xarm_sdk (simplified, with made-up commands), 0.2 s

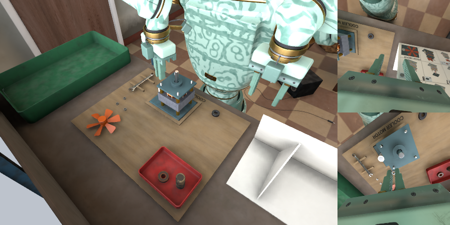R 432 -33 984, 0 0 -100, 26 97 0, 9. L 352 260 1012, 0 0 -100, -1 100 0, 52. Base. Camera 777 320 1375, -47 -44 -76, -66 75 -3
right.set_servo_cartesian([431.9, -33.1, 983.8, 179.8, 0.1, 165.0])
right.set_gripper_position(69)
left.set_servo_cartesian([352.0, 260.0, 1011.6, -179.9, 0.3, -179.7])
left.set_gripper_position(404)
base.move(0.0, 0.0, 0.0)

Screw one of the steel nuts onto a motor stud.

right.set_servo_cartesian([432.5, -32.9, 968.3, 179.8, 0.1, 165.0])
right.set_gripper_position(2)
left.set_servo_cartesian([352.2, 259.9, 1011.5, -179.9, 0.2, -179.7])
